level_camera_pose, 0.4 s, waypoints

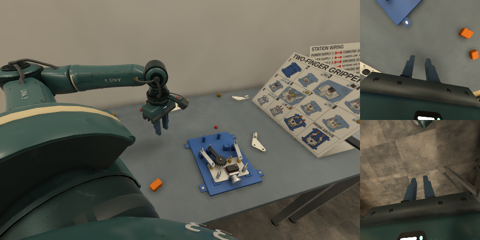R 459 311 -132, 0 100 0, -26 0 97, 18. L -66 373 392, 0 100 0, -60 0 -80, 28. Base. Head 46 40. Camera 480, 0 65 76, 100 0 0
R615578217500600500474500597018 L483593348500600500440500420028 B500500500 E500500

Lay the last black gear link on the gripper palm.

L452593364500600500469500405028
